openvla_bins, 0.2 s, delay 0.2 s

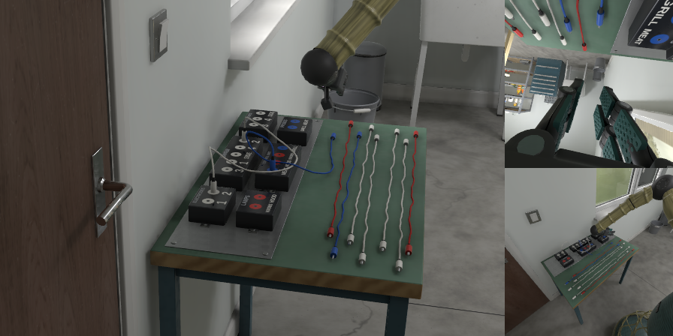R 215 -221 2092, 26 7 96, -93 -27 27, 28. Camera 802, 2 -92 -40

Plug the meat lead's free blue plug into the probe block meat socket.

128 154 140 132 127 121 63
